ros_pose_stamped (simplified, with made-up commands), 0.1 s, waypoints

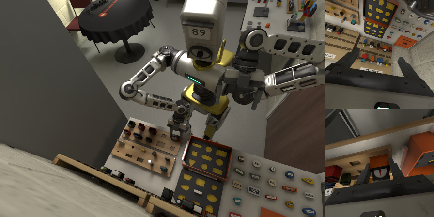R 306 9 44, 48 16 -87, -31 95 0, 50. L 198 227 467, 49 21 -85, -40 92 0, 110. Base. Camera 565 285 969, -33 -43 -84, -64 76 -13
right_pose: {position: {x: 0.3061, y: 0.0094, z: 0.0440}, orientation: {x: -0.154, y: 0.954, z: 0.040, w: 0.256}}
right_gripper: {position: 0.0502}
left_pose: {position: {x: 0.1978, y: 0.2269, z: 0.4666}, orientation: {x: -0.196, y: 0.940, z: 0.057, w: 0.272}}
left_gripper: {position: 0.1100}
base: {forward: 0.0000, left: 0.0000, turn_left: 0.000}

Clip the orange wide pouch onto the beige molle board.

right_pose: {position: {x: 0.3220, y: 0.0109, z: 0.0995}, orientation: {x: -0.156, y: 0.954, z: 0.038, w: 0.252}}
right_gripper: {position: 0.0440}
left_pose: {position: {x: 0.1983, y: 0.2276, z: 0.4671}, orientation: {x: -0.192, y: 0.942, z: 0.056, w: 0.269}}
base: {forward: -0.0003, left: 0.0000, turn_left: 0.000}
